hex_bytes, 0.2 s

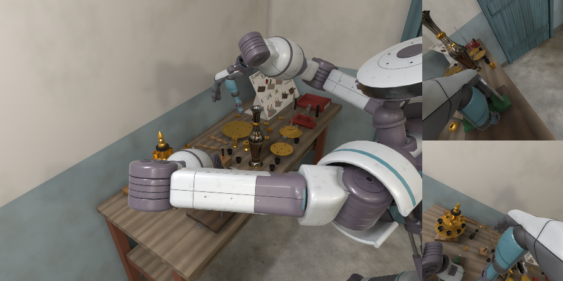R 27 520 1024, 0 100 0, -62 0 78, 119, tips 21 -14 152, 30 130 154, 6 130 155. L 30 937 973, -1 100 0, -63 -1 -78, 26, tips 21 -34 153, 30 -81 154, 5 -81 153. Base. Camera 983, -4 56 83, 100 7 0

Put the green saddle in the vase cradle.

800800800800800800000800800800800800800800800800800800800800800800E407E58FE83C80B75282C7F37B0821800800800
